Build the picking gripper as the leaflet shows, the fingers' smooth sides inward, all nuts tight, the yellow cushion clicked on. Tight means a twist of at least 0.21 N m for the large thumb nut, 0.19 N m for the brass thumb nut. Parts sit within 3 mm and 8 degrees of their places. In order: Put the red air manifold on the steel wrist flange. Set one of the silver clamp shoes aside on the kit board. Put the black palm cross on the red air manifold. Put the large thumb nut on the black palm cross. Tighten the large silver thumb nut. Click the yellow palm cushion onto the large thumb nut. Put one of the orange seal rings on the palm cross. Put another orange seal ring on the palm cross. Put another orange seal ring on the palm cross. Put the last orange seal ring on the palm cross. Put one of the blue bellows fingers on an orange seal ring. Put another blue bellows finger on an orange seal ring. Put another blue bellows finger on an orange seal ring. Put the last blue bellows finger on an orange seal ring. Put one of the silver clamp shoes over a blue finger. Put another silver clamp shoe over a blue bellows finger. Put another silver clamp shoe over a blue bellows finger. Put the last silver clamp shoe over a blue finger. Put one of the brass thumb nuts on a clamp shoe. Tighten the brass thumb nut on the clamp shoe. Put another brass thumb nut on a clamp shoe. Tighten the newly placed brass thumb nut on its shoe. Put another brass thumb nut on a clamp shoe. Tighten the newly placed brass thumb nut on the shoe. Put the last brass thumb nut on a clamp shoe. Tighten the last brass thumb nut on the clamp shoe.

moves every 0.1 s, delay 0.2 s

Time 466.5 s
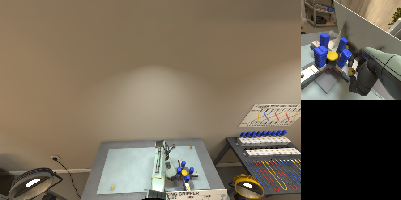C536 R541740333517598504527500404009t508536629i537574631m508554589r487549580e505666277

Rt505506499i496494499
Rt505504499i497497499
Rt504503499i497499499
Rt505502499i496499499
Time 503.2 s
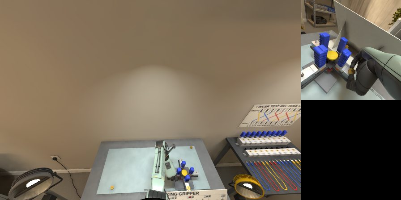C536 R541741333517598504527500404008t518536630i525573630m508554589r487549579e506666277

Rt502498499i500505500
Rt497499499i503503500
Rt491500500i508500500
Rt487502500i512496500
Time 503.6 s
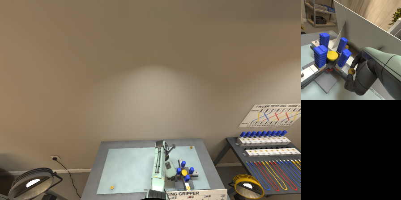C536 R541741333517598504527500404012t522534629i524577631m508554589r487549579e505666277

Rt488504500i510495500
Rt494505500i505495500
Rt500506499i500494499
Rt504507499i497493499
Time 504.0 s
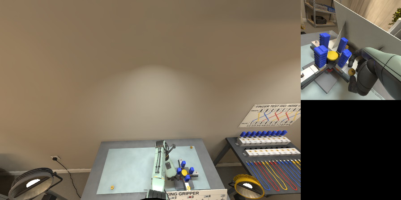C536 R541741333517598504527500404009t509535629i536574631m508554589r487549579e505666277

Rt505505499i496495499
hold
Rt505503499i497499499
Rt506502499i496499499
